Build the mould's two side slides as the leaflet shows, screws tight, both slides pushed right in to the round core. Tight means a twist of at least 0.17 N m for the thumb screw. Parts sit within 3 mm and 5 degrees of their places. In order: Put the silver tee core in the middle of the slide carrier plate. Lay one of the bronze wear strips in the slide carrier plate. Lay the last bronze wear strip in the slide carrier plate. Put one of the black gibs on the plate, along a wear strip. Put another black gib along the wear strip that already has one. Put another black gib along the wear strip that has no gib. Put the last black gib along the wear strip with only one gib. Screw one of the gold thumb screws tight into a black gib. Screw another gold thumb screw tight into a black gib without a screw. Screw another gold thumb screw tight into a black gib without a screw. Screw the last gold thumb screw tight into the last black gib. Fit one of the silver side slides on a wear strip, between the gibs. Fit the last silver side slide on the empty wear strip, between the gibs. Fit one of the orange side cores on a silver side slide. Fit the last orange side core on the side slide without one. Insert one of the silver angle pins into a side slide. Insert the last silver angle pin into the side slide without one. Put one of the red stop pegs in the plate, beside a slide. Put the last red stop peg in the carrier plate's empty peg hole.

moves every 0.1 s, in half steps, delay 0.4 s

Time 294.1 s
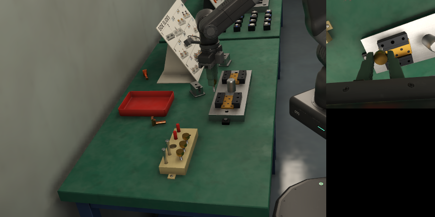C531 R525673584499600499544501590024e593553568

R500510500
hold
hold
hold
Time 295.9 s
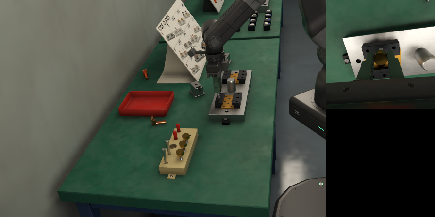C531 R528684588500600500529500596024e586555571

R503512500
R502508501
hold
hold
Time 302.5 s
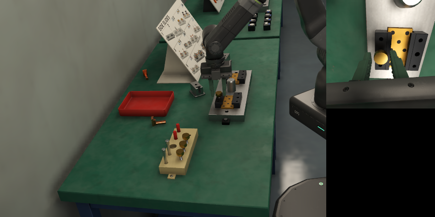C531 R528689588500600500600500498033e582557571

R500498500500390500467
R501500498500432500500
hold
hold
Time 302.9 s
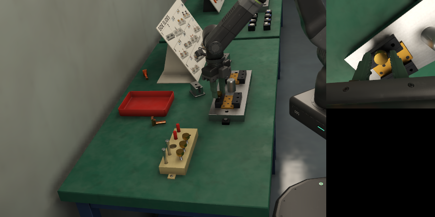C531 R528689588500600500564500577033e582557571

hold
R501498498
R501498498499508502500
R501498498499548502500
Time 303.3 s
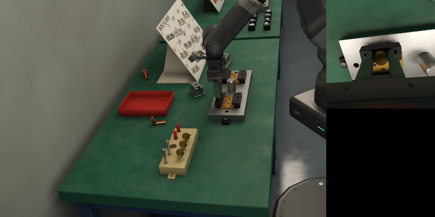C531 R528689588500600500528500596024e582557571

R501498498500594500500
R501498498500614500500
R501498498500618500500
R501498498500618500500
R501498498500618500500
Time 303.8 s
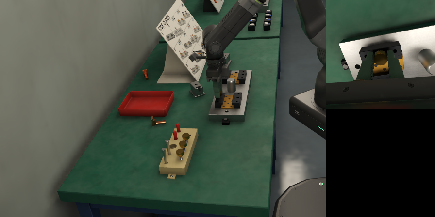C531 R528689588500600500542500591024e582557571

R501498498500618500500
R501498498500620500500
R501498498500620500500
R500498497500618500500
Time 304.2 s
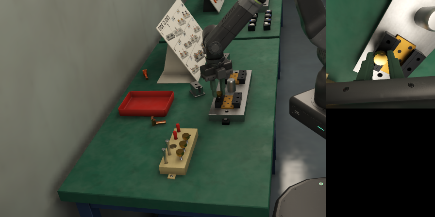C531 R528689589500600500597500526024e582557571

R500498497500618500500
R500498497500618500500
R500498497500618500500
R500498497500618500500
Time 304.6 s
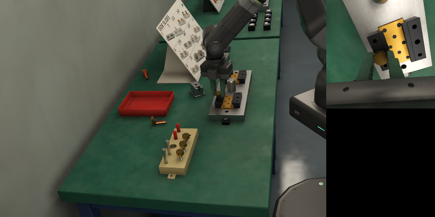C531 R528689588500600500581500441024e582557571

R500498497500618500500
R500498500500618500500
R500498500500618500500
R500498500500618500500
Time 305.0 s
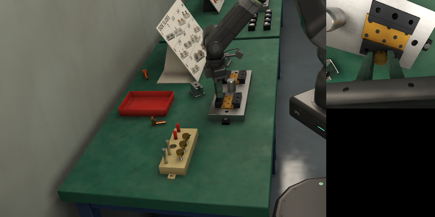C531 R528689588500600500505500400024e582557571

R500498500500618500500
R500498500500618500500
R500498500500618500500
R501498498500618500500
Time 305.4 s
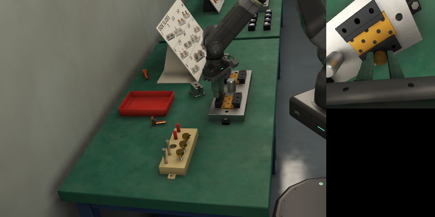C531 R528689588500600500425500434024e582557571

R501498498500618500500
R501498498500618500500
R501498498500618500500
R501498498500610500500
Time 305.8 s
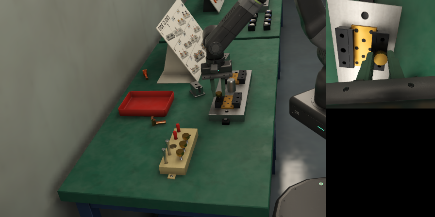C531 R528689588500600500401500517024e582557571

R501498498500568500500
R501498498500524500500
hold
hold
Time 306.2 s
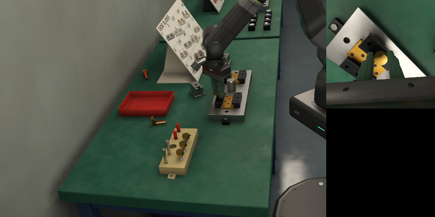C531 R528689588500600500451500587024e582557571

R501498498500500500515
R501498498500500500509
hold
hold
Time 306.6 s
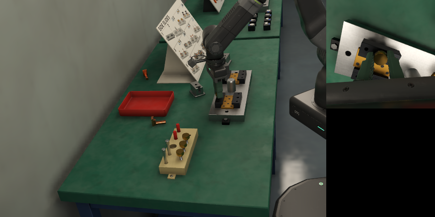C531 R528689588500600500480500598024e582557571

hold
hold
R503500500500490500500
R503500500500450500500
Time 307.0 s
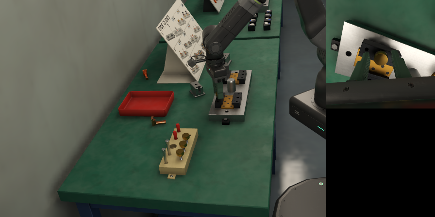C531 R528689588500600500480500598037e582557571

R503498500500406500500
R503498500500386500500
R503498500500382500500
R500500500500382500500
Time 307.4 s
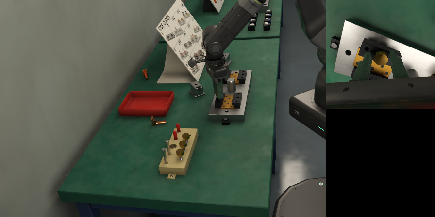C531 R528689588500600500472500596033e582557571

R500500500500382500500
R503498500500382500500
R503498500500384500500
R503498500500384500500
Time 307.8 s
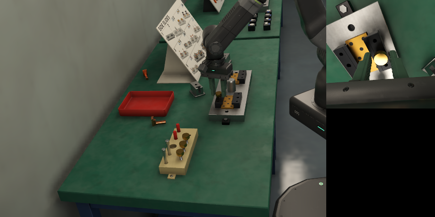C531 R528689588500600500410500543033e582557571

R501500498500382500500
R501500498500382500500
R503498500500382500500
R503498500500382500500
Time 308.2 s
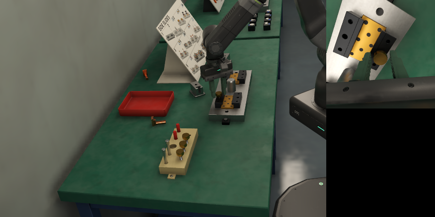C531 R528689588500600500410500457033e582557571

R503498500500382500500
R500500500500382500500
R500500500500382500500
R503498500500382500500
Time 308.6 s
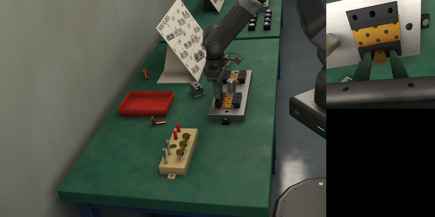C531 R528689588500600500477500403033e582557571

R503498500502382501500
R503498500502382501500
R501498498500382500500
R501500498500382500500
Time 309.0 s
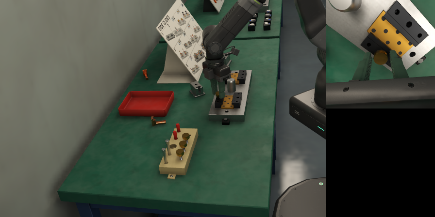C531 R528689588500600499561500421033e582557571

R503500500500384500500
R503498500500384500500
R500498500500382500500
R500498500500382500500
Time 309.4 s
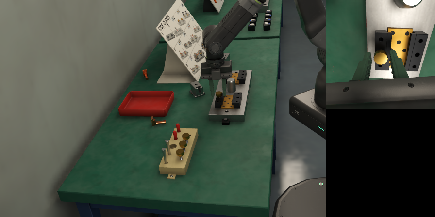C531 R528689588500600500600500498033e582557571

R503500500500390500467
R503500500499432502500
R501498498499476502500
hold
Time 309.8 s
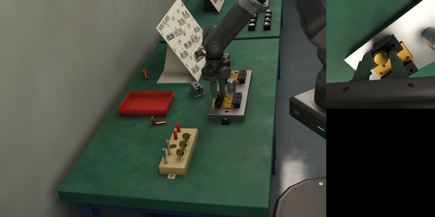C531 R528689588500600500564500577033e582557571

hold
hold
R501498498500508500500
R501500498500550500500
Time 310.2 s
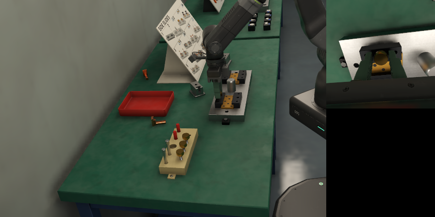C531 R528689588500600500528500596024e582557571

R501500498500594500500
R501500498500614500500
R501500498500618500500
R501500498500620500500
R501500498500620500500
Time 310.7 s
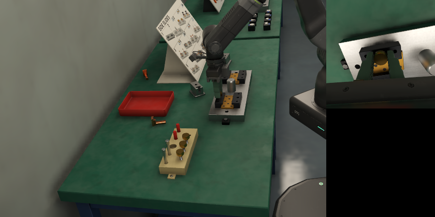C531 R528689588500600500542500591024e582557571

R501500498500620500500
R501500498500620500500
R501500498500618500500
R501500498500618500500
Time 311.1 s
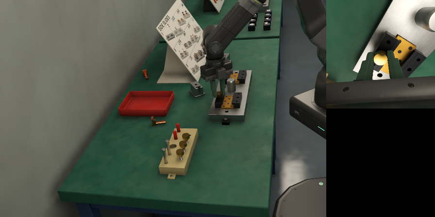C531 R528689588500600500597501526024e582557571

R500500497500618500500
R500500497498618499500
R500500497500618500500
R501500498500618500500
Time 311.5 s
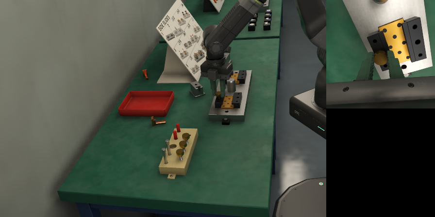C531 R528689588499600500581501441024e582557571

R501500498499618502500
R501500498499618502500
R500500500500618500500
R500500500500618500500
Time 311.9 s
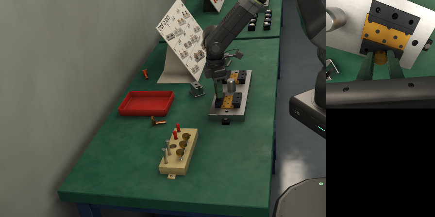C531 R528689588500600500505500400024e582557571

R500500500499618502500
R500500500500618500500
R501500498500618500500
R501500498500618500500
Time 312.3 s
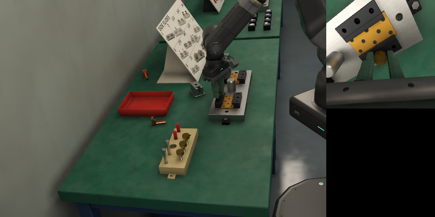C531 R528689588500600500425500434024e582557571

R501500498500618500500
R501500498500618500500
R501500498500618500500
R501500498500610500500
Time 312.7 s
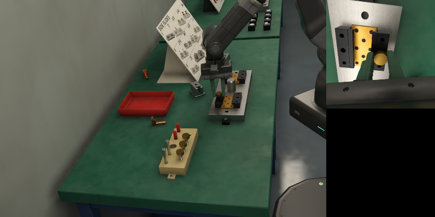C531 R528689588500600500401500517024e582558571

R501500498500568500500
R501500498500524500500
hold
hold
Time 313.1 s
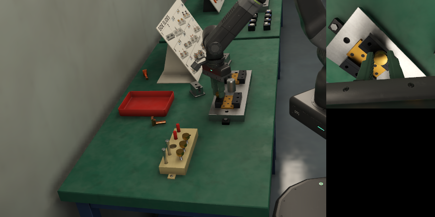C531 R528689588500600500451500587024e582558571

R501500498500500500515
R501500498500500500510
hold
hold
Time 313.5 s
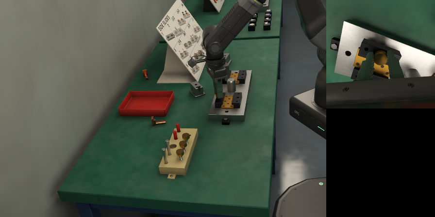C531 R528689588500600500480500598024e582558571

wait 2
R503498500500492500500
R503498500502450501500
R503498500502406501500
R503498500500386500500
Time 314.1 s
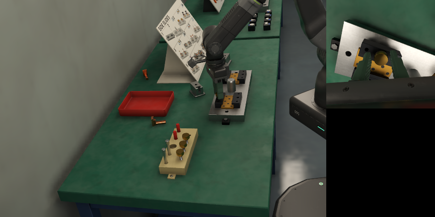C531 R528690588500600500480500598034e582558571

R502498501500382500500
R500500500500382500500
R501500498500382500500
R501498498500382500500
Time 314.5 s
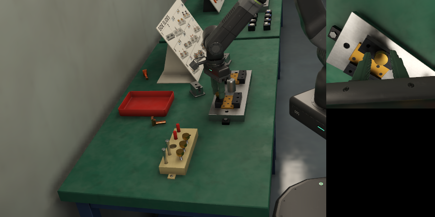C531 R528689588500600500446500584034e582557571

R503498500500382500500
R503500500500384500500
R503500500500384500500
R501498498500382500500
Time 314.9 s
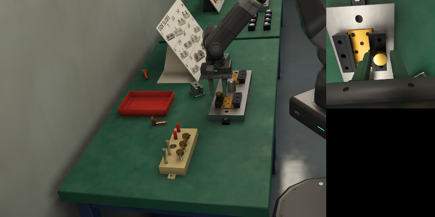C531 R528689588500600500401500511034e582558571

R501498498500382500500
R502498501500382500500
R502500501500382500500
R503500500500382500500
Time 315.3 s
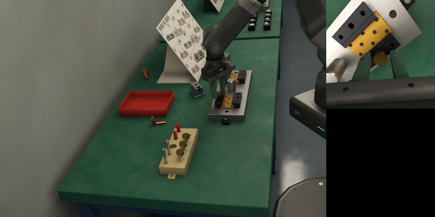C531 R528689588500600500429500430034e582557571

R501498498502382501500
R501498498502382501500
R503498500500382500500
R503500500500382500500
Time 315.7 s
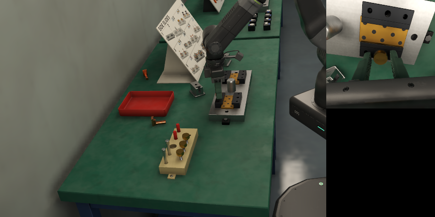C531 R528689588500600500510500401034e582558571

R500500500500382500500
R501498498500382500500
R503498500500384500500
R503498500500384500500
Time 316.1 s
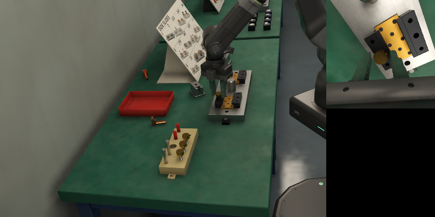C531 R528689588500600500584500446034e582557571

R503500500500382500500
R501500498499382502500
R501498498499390502467
R502498501502432501500
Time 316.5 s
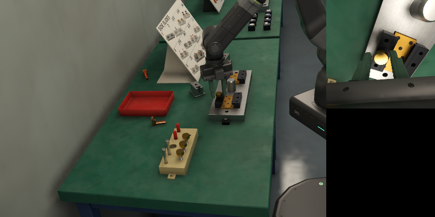C531 R528689588500600500595500531034e582558571

R502498501502476501500
R503500500500496500500
hold
R501500498
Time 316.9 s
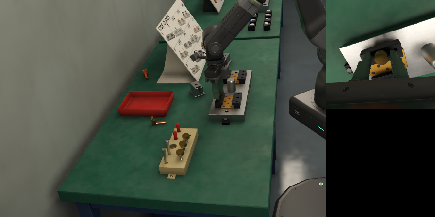C531 R528689588500600499538500593034e582558571

R501500498500508500500
R501500498500550500500
R501500498500594500500
R501500498500614500500
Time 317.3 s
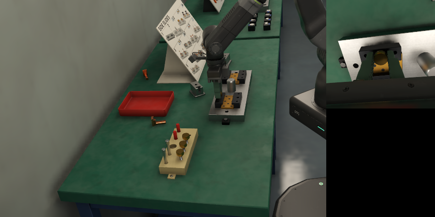C531 R528689588500600500528500596024e582557571

R501500498500618500500
R501500498500618500500
R501500498500618500500
R501500498500618500500
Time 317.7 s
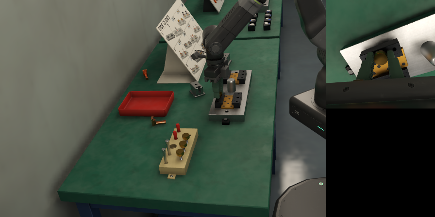C531 R528689588500600500560500580024e582557571

R501500498500618500500
R501500498500618500500
R501500498500618500500
R500500497500618500500
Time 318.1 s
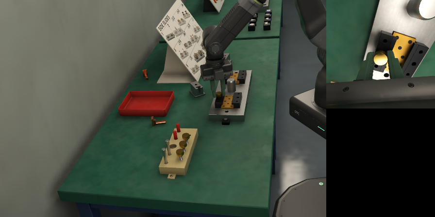C531 R528689589500600500600500503024e582558571

R500500497500618500500
R500500497500618500500
R501500498500618500500
R501500498500618500500
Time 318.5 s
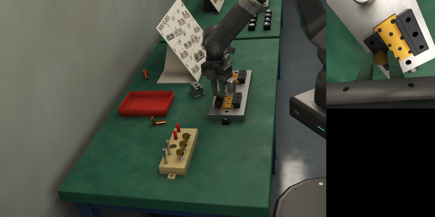C531 R528689588500600500565500424024e582558571

R501500498500618500500
R500500500500618500500
R500500500500618500500
R500500500500618500500
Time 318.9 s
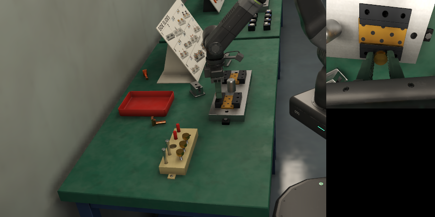C531 R528689588500600500482500402024e582558571

R501500498500616500500
R501500498500616500500
R501500498500618500500
R501500498500618500500
